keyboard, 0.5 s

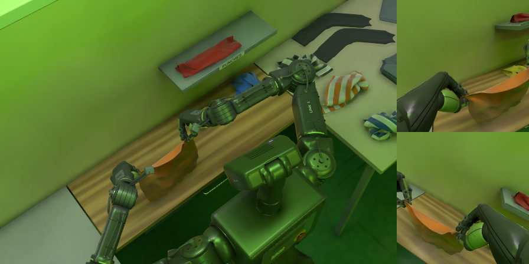R -115 1364 886, -26 95 -18, -70 -6 71, 0, tips 15 32 124, 23 47 124, 6 45 125, -10 43 56, -22 41 51. L -277 1401 761, 27 90 34, 60 12 -79, 0, tips 14 -38 125, 24 -48 125, 6 -49 126, -10 -43 56, -22 -42 51. Base. Camera 2433, -4 83 55, 100 5 0

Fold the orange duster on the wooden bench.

R> d5 f10 s17 i1 q6 j4 L> d3 r23 s23 k6 e9 j3
